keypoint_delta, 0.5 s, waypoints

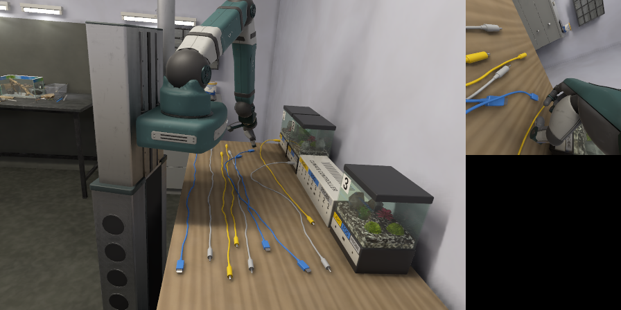R 129 441 1304, 40 92 3, -5 -1 100, 16, tips 17 25 106, 17 69 108, 7 44 74. Base. Camera 491, 3 35 94, 100 -8 0

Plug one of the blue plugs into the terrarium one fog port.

R474529541541478535528479524t500500500m500500500 B500500500
